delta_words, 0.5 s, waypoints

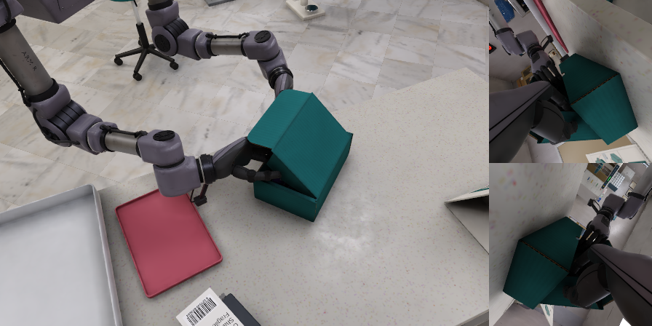R 32 625 517, 92 5 -38, 38 -1 92, 4, tips 16 39 122, 21 59 125, 5 57 124, -12 65 121, -32 68 109. L 127 623 678, 78 5 -62, 62 1 79, 0, tips 15 -42 122, 21 -56 125, 5 -55 124, -12 -56 121, -30 -55 109. Base. Camera 1487, -5 75 66, 100 6 0

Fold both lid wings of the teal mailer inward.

R right 1 near 1 open 22t499484502i500506500m500507501r500503501l500501500 L down 2 near 1 tipaway 0t501492497i499508497m500501500r500500500l500502500 B500500500
